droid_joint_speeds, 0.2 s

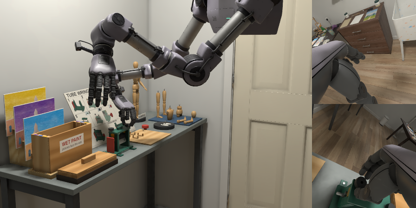R joints 16 26 64 52 -109 -134, 358 -426 127, 0 0 -100, -57 82 0, 29, tips 15 25 125, 22 69 125, 5 68 125, -11 40 65, -27 38 59. L joints 34 -12 91 131 108 -113, 597 197 373, 12 -2 -99, -13 -99 0, 96, tips 15 12 123, 26 -105 124, 5 -106 125, -16 -106 122, -40 -102 103. Torso joints 686. Base. Camera 760 1426 601, -28 -94 -20, -96 28 0

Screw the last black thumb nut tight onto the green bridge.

[0.00, 0.00, 0.00, 0.00, 0.00, 0.00, 0.79, 0.000, 0.027, 0.000, 0.000, -0.018, 0.000, 0.000, -0.020, 0.000, 0.000, 0.000, 0.000, 0.000, 0.000, 0.000, 0.00, 0.00, 0.00, 0.00, 0.00, 0.00, 0.00, 0.000, 0.000, 0.000, 0.000, 0.000, 0.000, 0.000, 0.000, 0.000, 0.000, 0.000, 0.000, 0.000, 0.000, 0.000, 0.000, 0.000, 0.000, 0.00]
